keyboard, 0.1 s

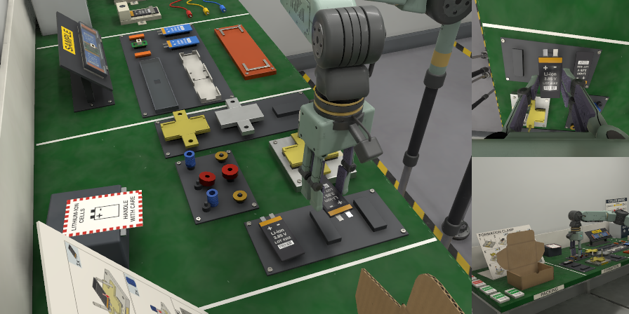R 122 503 513, 0 100 0, -91 0 -40, 39. Base. Camera 589, -2 65 76, 100 3 0

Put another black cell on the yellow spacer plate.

> r10 w11 q6 x6
